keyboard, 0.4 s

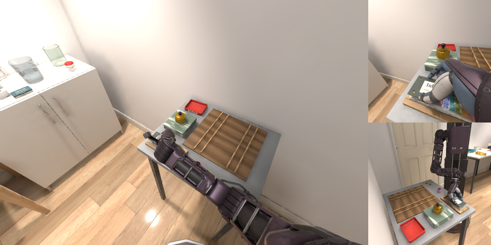R -113 555 434, -57 72 39, 56 0 83, 27, tips 13 10 104, 12 62 106, 5 37 56, -9 35 50, -18 34 45. Base. Head -10 47. Camera 1387, 0 73 69, 100 0 0

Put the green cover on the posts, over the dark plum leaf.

> f5 x15
